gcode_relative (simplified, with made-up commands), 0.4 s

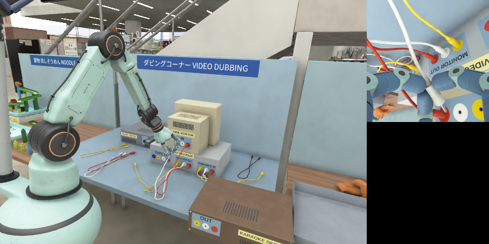R 477 -181 143, 34 -39 -86, 93 25 26, 7, tips 0 -11 131, 12 6 132, -10 2 130. Base. Camera -439 -662 622, 86 41 -29, 44 -90 4

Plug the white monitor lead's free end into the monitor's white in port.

G91 G1 X29.4 Y-9.4 Z-3.9 A0.2 B-1.2 C-3.4 S0.0
